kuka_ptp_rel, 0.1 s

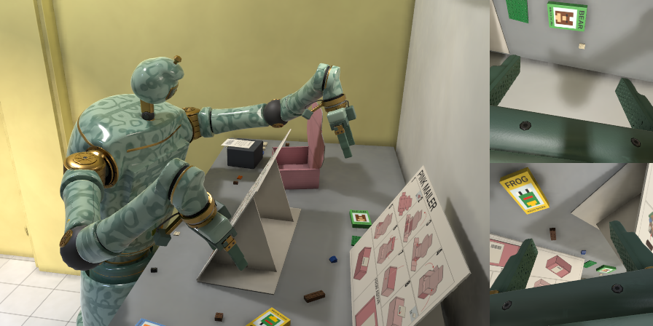R joints 97 48 -36 79 143 -141 17, 633 -330 963, 19 41 -89, -92 40 -1, 84. L joints 117 22 -55 63 115 -138 96, 722 219 1021, 37 2 -93, -21 98 -6, 110. Torso joints 127. Base. Camera 1036 -994 1495, -44 81 -39, 88 47 -1

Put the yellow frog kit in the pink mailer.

R: PTP_REL {A1 -0.79, A2 -1.34, A3 0.21, A4 -2.54, A5 -3.21, A6 0.33, A7 -3.30}
L: PTP_REL {A1 -1.59, A2 -1.12, A3 -0.53, A4 -2.69, A5 -2.64, A6 1.89, A7 -0.61}
